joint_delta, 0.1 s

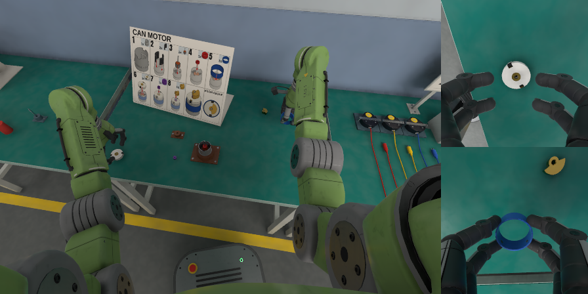R joints 17 18 54 34 131 133 132, 588 -353 60, 1 0 -100, 95 -31 1, 32, tips 19 -24 146, 18 24 146, -18 24 146, -18 -24 146. L joints 15 0 64 43 128 137 -91, 537 321 41, 0 0 -100, 91 -41 0, 47, tips 19 32 131, 18 -32 130, -18 -32 130, -18 31 131. Torso joints 637. Base. Camera 102 -11 689, 52 -8 -85, -15 -99 0

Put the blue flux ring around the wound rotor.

R454435599510435590481485t500509498i500487496m500487496r500513496 L500500500500500500500499t499500500i500500500m500500500r500500500 B500500500
